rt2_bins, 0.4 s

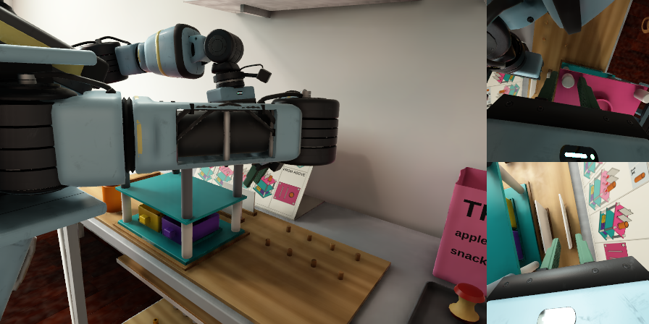R 621 -129 110, 1 49 -87, 100 -1 1, 30. L 503 -170 244, 0 -26 -97, -100 2 0, 39. Base. Camera -61 -621 417, 76 58 -29, 62 -78 5

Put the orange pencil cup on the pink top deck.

0 128 128 128 128 128 128 186 128 128 137 128 128 128 153 128 128 128
